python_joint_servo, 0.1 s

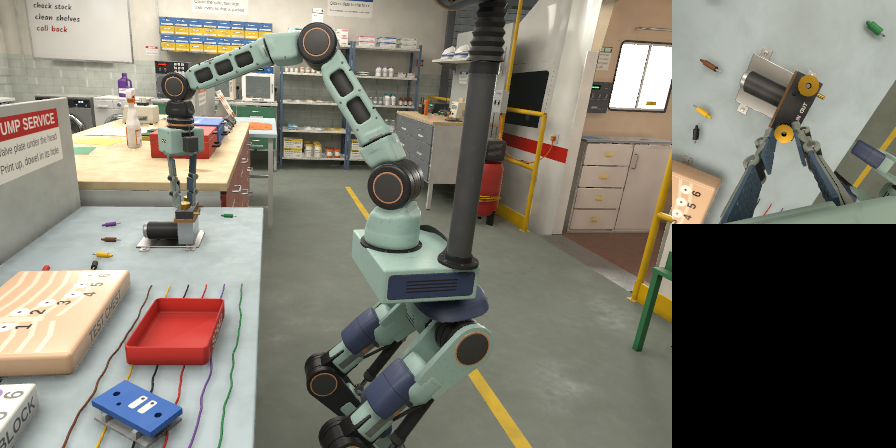R joints 40 31 24 84 -13 67 -141, 528 -217 131, 1 -1 -100, -80 -60 0, 29. Torso joints 224. Base. Camera 397 1007 455, -21 -93 -31, -98 21 5
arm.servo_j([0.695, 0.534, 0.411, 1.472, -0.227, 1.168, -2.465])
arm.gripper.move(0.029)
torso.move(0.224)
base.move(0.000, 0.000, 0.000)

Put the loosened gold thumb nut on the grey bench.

arm.servo_j([0.707, 0.533, 0.428, 1.468, -0.233, 1.176, -2.548])
arm.gripper.move(0.023)
